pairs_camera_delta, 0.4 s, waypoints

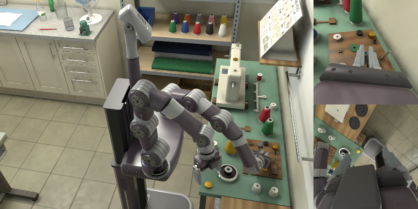R 212 286 1292, 16 77 62, -83 45 -34, 94. L 581 267 1693, 54 -15 83, 80 38 -46, 13. Base. Camera 1418, -4 -74 -67

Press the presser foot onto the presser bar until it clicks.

R: position x=+0 y=+0 z=+0 rotation rx=-0.1 ry=+0.0 rz=+0.0 | L: position x=-4 y=-49 z=-46 rotation rx=-0.3 ry=+0.3 rz=-0.6 grip=-13 | base forward=+0 left=+0 turn_left=+0.0
